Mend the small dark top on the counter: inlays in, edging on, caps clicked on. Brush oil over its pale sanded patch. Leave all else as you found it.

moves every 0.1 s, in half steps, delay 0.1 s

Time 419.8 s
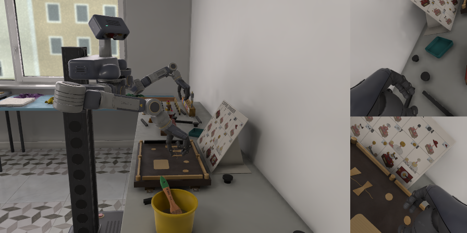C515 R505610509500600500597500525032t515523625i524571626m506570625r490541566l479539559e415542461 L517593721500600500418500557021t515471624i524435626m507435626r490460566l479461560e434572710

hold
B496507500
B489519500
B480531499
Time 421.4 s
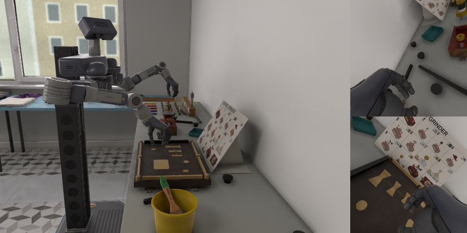C515 R483610537500600500597500525032t515523625i524571626m506570625r490541566l479539559e392542490 L496593749500600500418500557021t515471624i524435626m507435626r490460566l479461560e413572738

hold
hold
R510500482500508500500
R524500465500520500500
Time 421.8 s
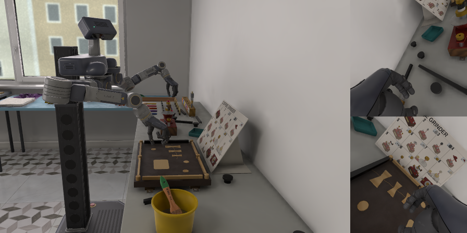C515 R483610536500600500597500522032t515523625i524571626m506570625r490541566l479539559e393542490 L496593749500600500418500557021t515471624i524435626m507435626r490460566l479461560e413572738

R541500443500534500500
R555500424500546500500
R565500409502554499500e545506494
R567500398502560499500e553504495
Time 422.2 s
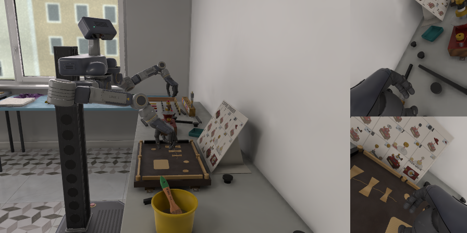C515 R493610523499600500600501496032t515523625i524571626m506570625r490541566l479539559e397543489 L496593749500600500418500557021t515471624i524435626m507435626r490460566l479461560e413572738

R554502387500564500500e546508496
R535506382500566500500e533510497
R509510377500568500500e515510498
R489514374498568501500e506508499
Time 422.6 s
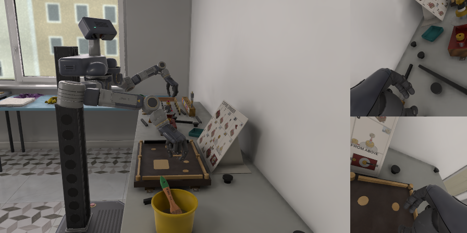C515 R503611499500600501586501449032t515523625i524571626m506570625r490541566l479539559e406545488 L496593749500600500418500557021t515471624i524435626m507435626r490460566l479461560e413572738

R472520377498566501500e502514499
R463526385497562499500e495518499
R461542402497552499500e502524499
R470556425500540500500e506532499 Le503500501
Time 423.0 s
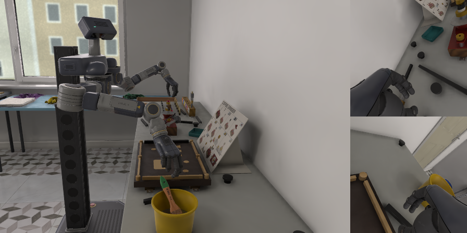C515 R497616473500600500553500415032t515523625i524571626m506570625r490541566l479539559e406548488 L496592749500600500418500557021t515471624i524435626m507435626r490460566l479461560e413572738

R483552459500522500500e512530500
R493540488
R498522501
R498506501500500500500
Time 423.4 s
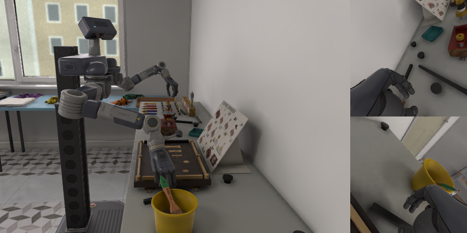C515 R494626465500600500540501409032t515523625i524571626m506570625r490541566l479539559e407554488 L496593749500600500418500557021t515471624i524435626m507435626r490460566l479461560e413572738

R498498501
hold
hold
hold
R495508499
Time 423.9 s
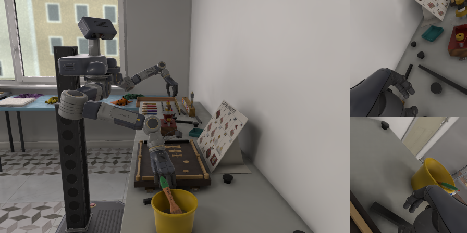C515 R494627465500600501540501408032t515523625i524571626m506570625r490541566l479539559e407554488 L496593749500600500418500557021t515471624i524435626m507435626r490460566l479461560e413572738

R489518497499498498500
R489524497
R493524500500498500500t500505500i500495500m500496500
R497524499t500506500i500494500m500495500
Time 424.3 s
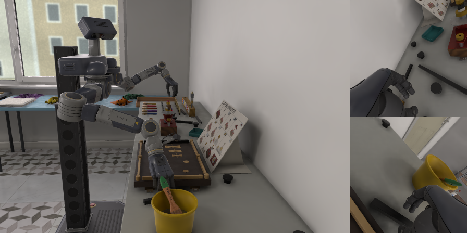C515 R492631465500600500541500409032t515524625i524570626m506570625r490541566l479539559e405556488 L496593749500600500418500557021t515471624i524435626m507435626r490460566l479461560e413572738

R499520498i500494500m500495500
R498512501t500505500i500494500m500495500
Rt500505500i500494500m500495500
R497498499t500505500i500493500m500495500
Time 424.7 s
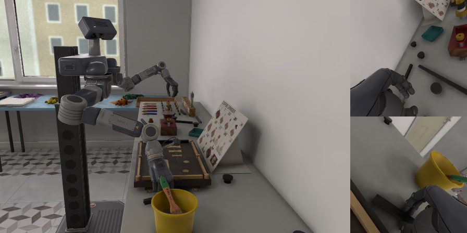C515 R492634465500600500542500409017t515530625i524562626m506563625r490541566l479539559e406559488 L496593749500600500418500557021t515471624i524435626m507435626r490460566l479461560e413572738

Rt500505500i500493500m500495500
Rt500500499i500499499m500495500
Rt500505498i499495498m500499499
Rt501514496i498492498m500497498r500500498l500500499
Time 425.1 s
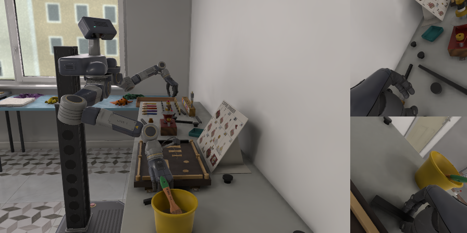C515 R492634465500600500542500409013t515531625i524558626m506559626r490541566l479539559e406559488 L496593749500600500418500557021t515471624i524435626m507435626r490460566l479461560e413572738

Rt502522493i498490497m500494496r500500497l501500497
Rt502523492i498488496m500491496
Rr500500497l501501497
R500496500i497488495r500500497
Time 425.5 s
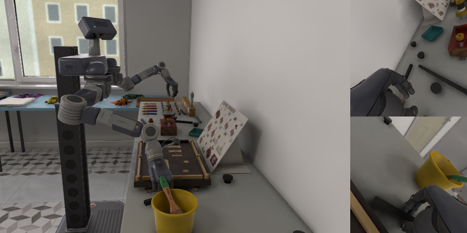C515 R492634465500600500542500409010t515534624i525557626m507559625r490540563l479539556e406559488 L496593749500600500418500557021t515471624i524435626m507435626r490460566l479461560e413572738

R500478500l500500498e503484498
R498454501t504521493r500500497l500500498e501468497
R502422508500494500500e496454498
R515402521500484500500r499500497l500501498e495446499 Le500500500
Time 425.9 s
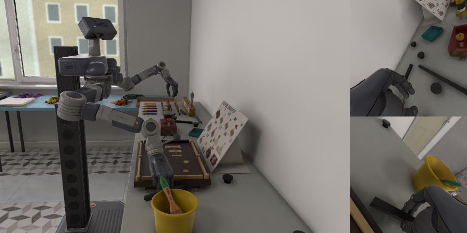C515 R493627465500600500542500409010t515534624i524557626m507559625r491540560l479540554e405556488 L496592749500600500418500557021t515471624i524435626m507435626r490460566l479461560e413572738

R539414551500462500500e512454500
R565440578498442501500e521470499
R579474595500430500500r500501498l500501499e537492499
R585500601500424500500e551512500
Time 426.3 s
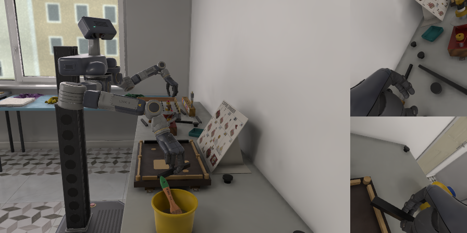C515 R506611481499600500574500433010t515534625i524558626m507559625r490541557l478541552e409546488 L496593749500600500418500557021t515471624i524435626m507435626r490460566l479461560e413572738

R585510601499422498500e559518502
R584514599499422498500r500502499l500501499e568524504
R578516593500428500500e573530510
R569518585502436499500e574536515
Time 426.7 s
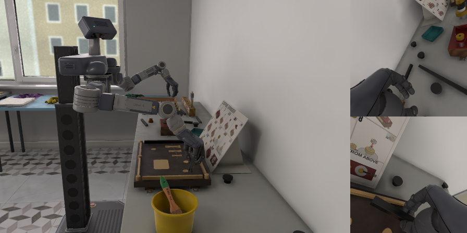C515 R523614500499600499598500478010t515534625i524558626m507559625r490542556l478542551e419549488 L496593749500600500418500557021t515471624i524435626m507435626r490460566l479461560e413571738

R549520559501454497500
R526520533499474498500
R509512511
R499504503502498499500
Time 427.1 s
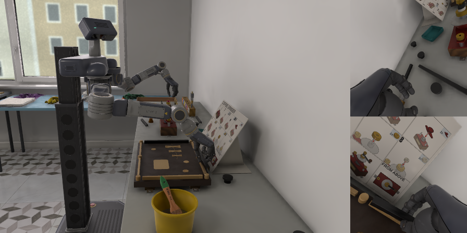C515 R533618511499600499600501508010t515534625i524558626m507559625r490543556l478542551e431556491 L496593749500600500418500557021t515471624i524435626m507435626r490460566l479461560e413572739

hold
hold
R496498498500508500500
R492498495502514499500
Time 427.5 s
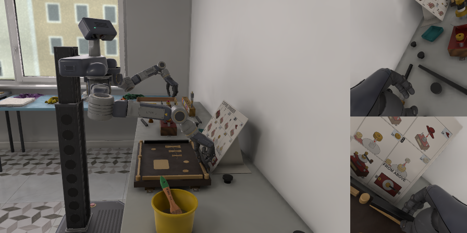C515 R532618511500600500600500506010t515534625i524558626m507559625r490543556l478542551e431556491 L496593749500600500418500557021t515471624i524435626m507435626r490460566l479461560e413572739

R492502498
R495506499
R497506499t505521492m499490495
R499506498
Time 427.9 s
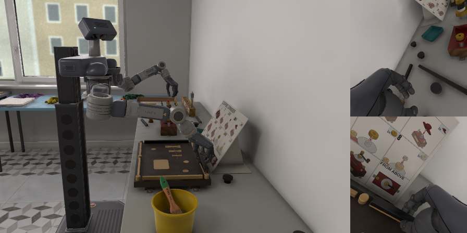C515 R532619511500600501600500502010t515534625i524558626m507559625r490543556l478542551e430556491 L496593749500600500418500557021t515471624i524435626m507435626r490460566l479461560e413572739

R498506501
R498504501
hold
hold
R498496501t504527489i497485494m498488494
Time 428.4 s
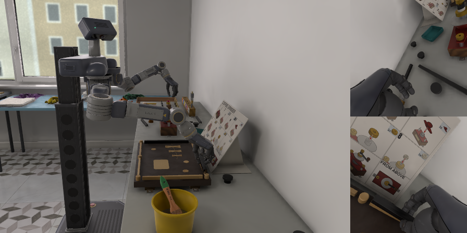C515 R532620510500600500600500502010t516534624i524558626m507559625r490543556l478542551e430557491 L496593749500600500418500557021t515471624i524435626m507435626r490460566l479461560e413572738

R498490501t504529488i497484494
R497484499
R497482499
R497488499
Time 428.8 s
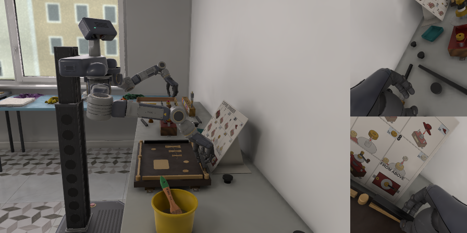C515 R532618511500600501600500502009t516534624i524558626m505558624r490543556l478542551e430556491 L496593749500600500418500557021t515471624i524435626m507435626r490460566l479461560e413572738

Re505492501
hold
hold
hold
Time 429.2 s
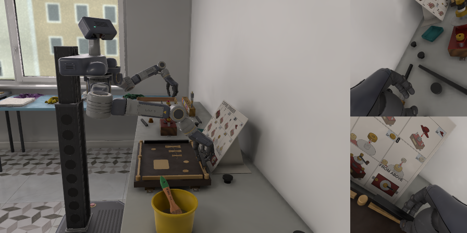C515 R532617511500600500600500502009t516534625i524558626m505558624r490543556l478542551e430554491 L496592749500600500418500557021t515471624i524435626m507435626r490460566l479461560e413572738

hold
R499502498503492501500
R500508496504486500500
R498510497504490500500
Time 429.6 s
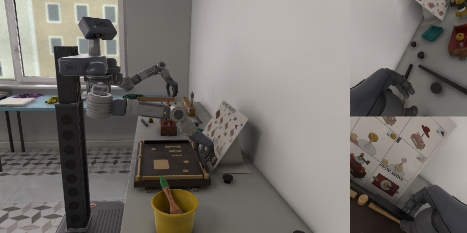C515 R532617511500600501600500504009t516534625i524558626m505558624r490543556l478542551e430556491 L496593749500600500418500557021t515471624i524435626m507435626r490460566l479461560e413572738

R499506498
R498506501
R498506501t503529488i497483493m500489495
R497504499
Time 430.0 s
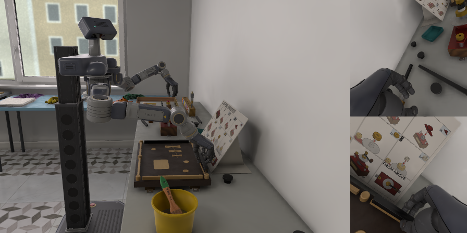C515 R532620510500600503600500509009t516534625i524558626m505558625r490543556l478542551e430559491 L496593749500600500418500557021t515471624i524435626m507435626r490460566l479461560e413572738

R497504499
hold
R497502499
hold
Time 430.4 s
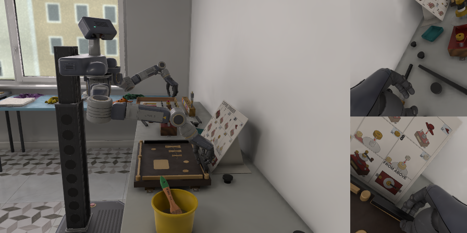C515 R532620510500600503600500508009t516534625i526557626m505558625r490543556l478542551e430559491 L496593749500600500418500557021t515471624i524435626m507435626r490460566l479461560e413572738

hold
R498504501
R498510501497500499500
R498512501t502528488i495484493
R496516500
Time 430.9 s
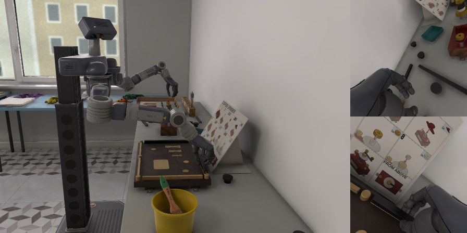C515 R532621510500600502600500508009t516534625i526557626m505558625r490543556l478542551e430559491 L496593749500600500418500557021t515471624i524435626m507435626r490460566l479461560e413572738

R497518499t502527489i495485494m501490496
R497518499
hold
hold
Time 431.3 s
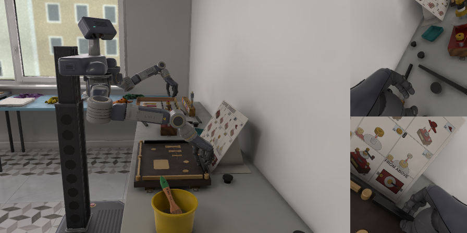C515 R532622511501600502600499508009t515534624i523558626m507558625r490543556l478542551e430560491 L496593750500600500418500557021t515471624i524435626m507435626r490460566l479461560e413572738

hold
R499506498t501514496i499492497m499495498
R499502498t501500500i500499500m500499500
R499500498t500499500i500501500m500501500
R499498498t500498500i499503500m500503500
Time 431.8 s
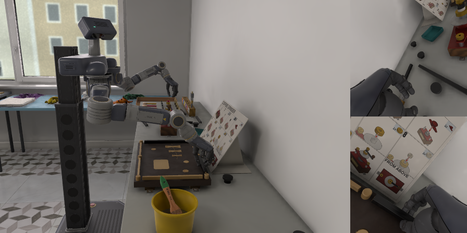C515 R532622511500600502600500508011t516533625i524558626m507559625r490543556l478542551e430560491 L496593749500600500418500557021t515471624i524435626m507435626r490460566l479461560e413572738

R497496499t500497500i499504500m500504500
R498490501t500495500i500507500m500506500r500499502l500499501
R498474501t499496499i501505499m500504500r500497503l501497503e502484499
R498462501t499508499i501492499m500495500r500498510l501497509e506476499
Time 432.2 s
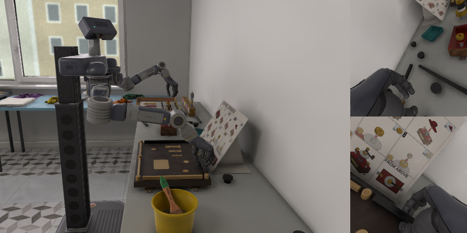C515 R532621511500600502600500508022t516528625i523565626m507564625r490542557l478541551e430558491 L496593749500600500418500557021t515471624i524435626m507435626r490460566l479461560e413572738

R501470502t500507499i501493499m500495500e507482500
R505486504t500505500i500494500m500495500e508492502
R504494502497500499500t500503500i500495500m500495500
L497500499
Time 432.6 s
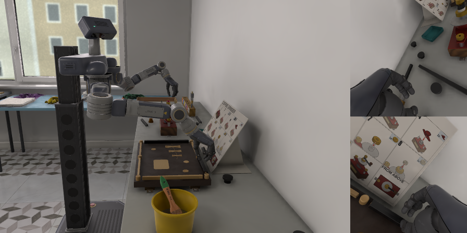C515 R533616511500600502600500508010t515534624i524558626m507559625r490540566l479539560e431555491 L496593749500600500418500557021t515471624i524435626m507435626r490460566l479461560e413571738

R499498498497500499500t500504500i500494500m500495500
Rt500504500i500495500m500495500
R497500499t500504500m499495500
R498502501t500504500
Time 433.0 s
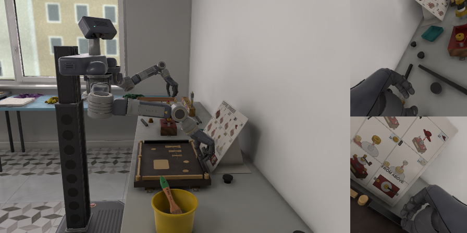C515 R533616511500600500600500508000t515538624i524552626m507554625r490541566l479539560e431555491 L496593749500600500418500557021t515471624i524435626m507435626r490460566l479461560e413571738

R498506501t500504500
R497508499t500503499i499498499m500498499r500500499l500500499
R496512498t500506498i499497498m500497498r500500497l501500497
R496518498t500503499i499498499m500498499
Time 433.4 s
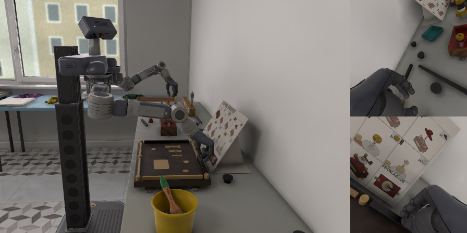C515 R533617511500600500600500508000t515541624i524550626m506551625r490541566l479539560e431556491 L496593749500600500418500557021t515471624i524435626m507435626r490460566l479461560e413571738

R496524498t500503499m500498499r500500497l501500497
R495530499t501505498i499497499m500498499r500500497l500501498
R495536499t501506498m500498499l500501498
R494546497r500501498l500501498
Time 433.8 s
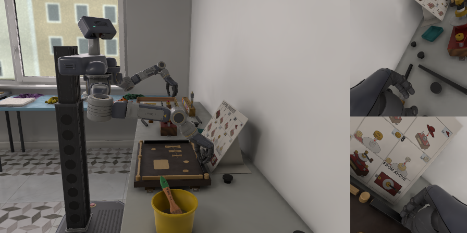C515 R532620511502600500600498508000t515542624i524550625m506550624r490540561l479540556e431558491 L495592750500600500418500557021t515471624i524435626m507435626r490460566l479461560e413571738

R495548496r500501498
R495550496i499494499m500497500r500501498l500501498
hold
hold
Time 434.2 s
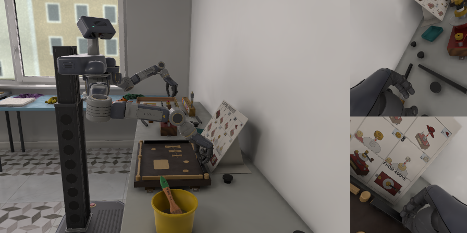C515 R532620511503600500600497508000t515542623i524550625m506550624r490541559l479541554e431559491 L495593750500600500418501557021t515471624i524435626m507435626r490460566l479461560e413571738

hold
R497516499499500503500e499494498 L523508489500494500500t500505500i500495500m500495500
R498482501500500500500e492478495 L545522483500486500500
R491460505501498497500e487472494 L568540474501476502500i500496500
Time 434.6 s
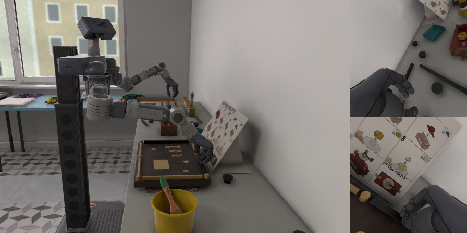C515 R532619511502600499600499508000t515542624i525549625m506549625r490542559l478541553e431558491 L498594749500600499416501554026t515474625i524432626m507432626r490460566l479461560e413572738

R478442510499496498500i498498499r500501499 L582550473503466501500
R462436518500494500500 L595558468502460499500
R457434521501492502500 L604566464501458497500
R455438522501490502500 L609570461501458497500
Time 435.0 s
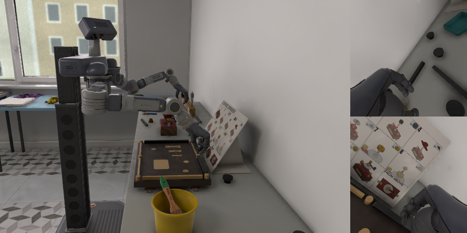C515 R526606514502600499599498512000t515541624i523550625m506549625r490542558l478541553e424550489 L521608741499600500404499527031t515476624i524430626m507430626r490460566l479461560e425578733

R456444524499490503500e470466497 L611568460502458499500e571504463
R461452521499492503500e476468498 L603564462502460499500e575498458
R468460517501494502500t500503499i500498499m500499499r500499501l500500501e481478499 L593556469502464499500e574494452
R474472511501496502500 L567544477501472497500e558494461
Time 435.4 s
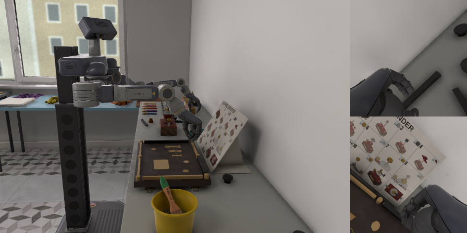C515 R518595519501600499598499518000t515541624i523550625m506549625r490542558l478541553e418544489 L544622733499600500400499499031t515476624i524430626m507430626r490460566l479461560e442578724

R483482507r500499502l500499501 L544528484501482497500e540496469
R490490503l501499501 L519514493502490499500
hold
R498498501 L498498501
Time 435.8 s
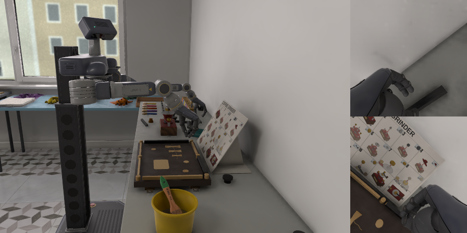C515 R516593519500600499598500519000t515541624i524550625m507550625r490541560l479540554e416542489 L550626731499600500401499490031t515476624i524430626m507430626r490460566l479461560e447577720

hold
hold
hold
L496510505499500498500
L494520510
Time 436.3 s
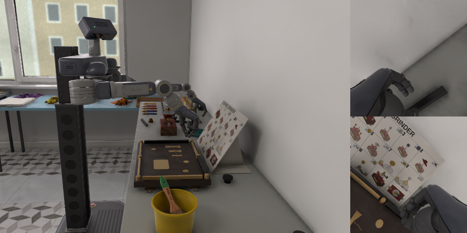C515 R516593520500600499598500519000t515541624i524550625m507550625r490541560l479540554e416542489 L550626731500600501401500490031t515476624i524430626m507430626r490460566l479461560e447577720

L493526509
L497526502499500498500t500494500i500505500m500505500
L498524501i500506500m500506500
L497520499t500494500i500506500m500506500
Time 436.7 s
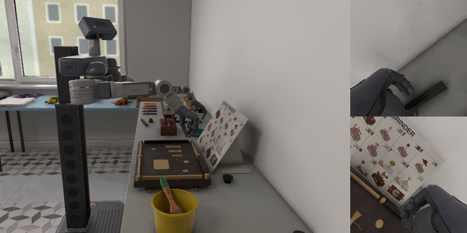C515 R516593520500600499598500519000t515541624i524550625m507550625r490541560l479540554e416542489 L549633732501600500401500490023t515472625i524434626m507434626r490460566l479461560e446580719

L497512499t500495500i500506500m500506500
Lt500496500i500506500m500506500
Lt500495500i500506500m500506500
Lt500495500i500506500m500506500
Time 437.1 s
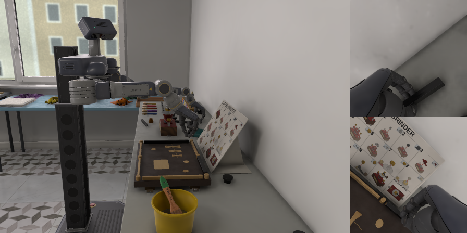C515 R516593519500600500598500519000t515541624i524550625m507550625r490541560l479540554e416542489 L549634732501600500401501490013t515468625i524440626m507440626r490460566l479461560e446581718

Lt500495499i499503499m499503499
Lt501487496i499505498m499505497r500499498l500500498
Lt502479492i498508496m499508495r500500497
Lt502478492i498509496m499509495r500500497l501500497
Lt502478492i498511496m499511495r500500497
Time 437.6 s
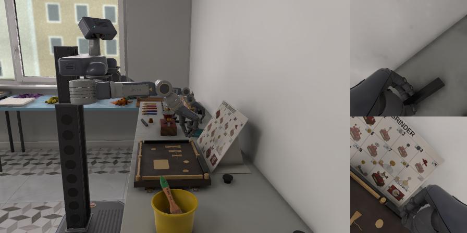C515 R516593519500600500598500519000t515541624i524550625m507550625r490541560l479540554e416542489 L549634732501600500401501490010t515466624i524441625m506442626r490460564l479461558e446581718

Lr500500497l501499498
L498496501m500511495r500500497l500500498
L498484501r500500497l500500498
L498466501
